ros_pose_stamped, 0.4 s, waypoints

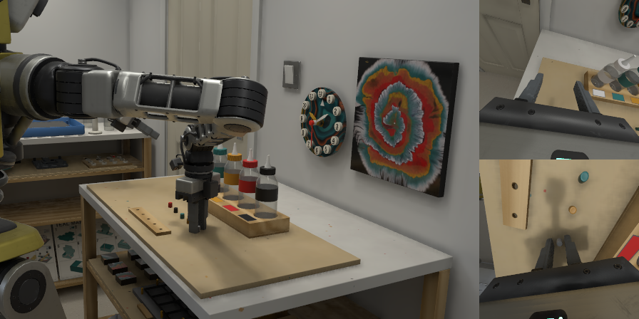R 319 -307 26, 0 0 -100, 100 -7 0, 22. L 589 40 172, 70 -43 -57, -52 -85 1, 61. Base. Camera -697 -956 448, 86 46 -21, 48 -88 3
right_pose: {position: {x: 0.3187, y: -0.3066, z: 0.0258}, orientation: {x: -0.731, y: -0.682, z: -0.001, w: 0.001}}
right_gripper: {position: 0.0219}
left_pose: {position: {x: 0.5894, y: 0.0400, z: 0.1722}, orientation: {x: 0.853, y: -0.240, z: 0.445, w: 0.129}}
left_gripper: {position: 0.0607}
base: {forward: 0.0000, left: 0.0000, turn_left: 0.000}

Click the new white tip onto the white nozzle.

right_pose: {position: {x: 0.3192, y: -0.3066, z: 0.0265}, orientation: {x: -0.731, y: -0.682, z: -0.002, w: 0.000}}
right_gripper: {position: 0.0000}
left_pose: {position: {x: 0.5894, y: 0.0400, z: 0.1723}, orientation: {x: 0.853, y: -0.240, z: 0.445, w: 0.129}}
